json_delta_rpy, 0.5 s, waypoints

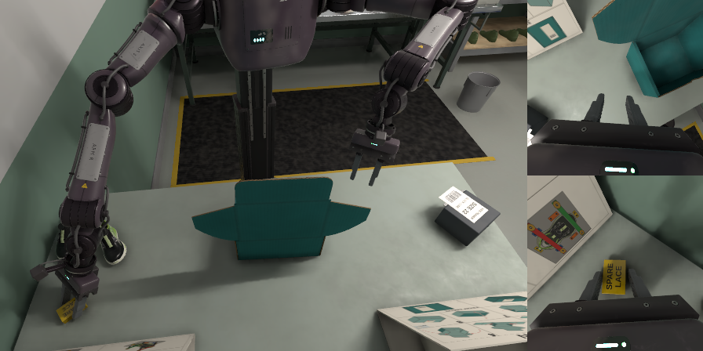R 566 -671 18, 33 -46 -82, -82 -57 -1, 48. L 519 134 201, 28 -25 -93, -68 -74 -1, 39. Base. Camera 974 -271 839, -63 18 -75, 28 96 -1

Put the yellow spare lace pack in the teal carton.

{"right": {"position": {"x": 0.3, "y": -0.1, "z": 0.0}, "rotation": {"roll": -0.2, "pitch": -0.2, "yaw": 0.0}, "grip": 0.33}, "left": {"position": {"x": 0.1, "y": -0.6, "z": -0.4}}, "base": {"forward": 0.1, "left": 0.1, "turn_left": 0.0}}
